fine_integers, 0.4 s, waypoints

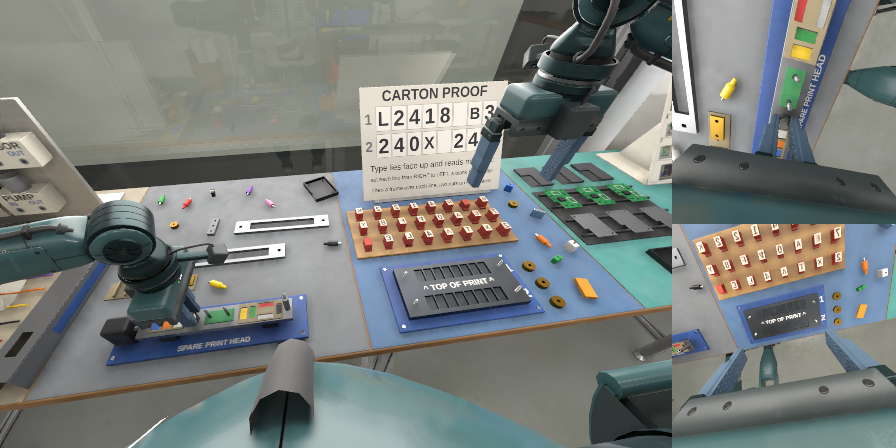R 399 -319 1075, 0 0 -100, 0 -100 0, 110. L 358 211 862, 0 1 -100, -100 0 0, 15. Base. Head -8 45. Camera 110 -11 1299, 70 -10 -71, -14 -99 0
39908,-31865,107453,-31410,26,0,11000,35750,21050,86207,-22151,22204,112,1475,0,0,0,-1408,7849

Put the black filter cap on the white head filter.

39915,-31858,107455,-31411,24,-2,11000,35756,21057,86797,-22151,22205,106,2625,-14,26,0,-1404,7849
